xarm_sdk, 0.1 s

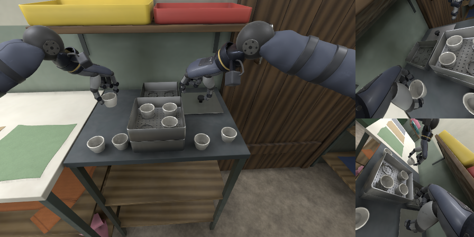R 579 -57 152, 31 2 -95, 35 93 13, 41, tips 15 8 124, 15 85 126, 6 44 74, -10 40 66, -21 39 60. L 608 242 122, 0 0 -100, -87 50 0, 29, tips 15 -16 124, 15 -76 125, 6 -45 64, -10 -42 57, -22 -41 52. Base. Head 0 40. Camera 135 0 417, 77 0 -64, 0 -100 0
right.set_servo_cartesian([578.8, -57.0, 152.4, 172.4, 16.2, 157.5])
right.set_gripper_position(363)
right.move_thumb(15.2, 8.4, 124.2)
right.move_index(14.8, 85.1, 125.7)
right.move_middle(6.0, 43.6, 73.9)
right.move_ring(-9.9, 40.1, 65.9)
right.move_little(-21.0, 38.8, 59.8)
left.set_servo_cartesian([608.2, 241.7, 121.8, -179.9, 0.3, -119.7])
left.set_gripper_position(256)
left.move_thumb(15.2, -16.3, 124.2)
left.move_index(15.2, -75.6, 125.5)
left.move_middle(6.2, -44.9, 63.7)
left.move_ring(-10.3, -42.4, 57.3)
left.move_little(-22.1, -41.4, 52.1)
base.move(0.0, 0.0, 0.0)
head.move(0.0, 39.9)

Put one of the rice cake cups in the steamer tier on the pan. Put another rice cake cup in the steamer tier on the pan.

right.set_servo_cartesian([590.9, -65.0, 152.5, 172.1, 19.8, 160.4])
right.set_gripper_position(366)
right.move_thumb(15.3, 8.8, 124.2)
right.move_index(15.5, 85.0, 125.7)
right.move_middle(6.0, 43.8, 73.6)
right.move_ring(-9.9, 40.2, 65.9)
right.move_little(-20.8, 38.7, 59.8)
left.set_servo_cartesian([584.4, 223.8, 140.6, -179.9, 0.2, -123.7])
left.set_gripper_position(120)
left.move_thumb(15.9, -23.6, 123.3)
left.move_index(15.9, -67.6, 124.4)
left.move_middle(6.3, -44.9, 63.8)
left.move_ring(-10.4, -42.5, 57.3)
left.move_little(-21.0, -40.5, 52.0)
base.move(0.2, 0.0, 0.0)
head.move(0.1, 39.9)
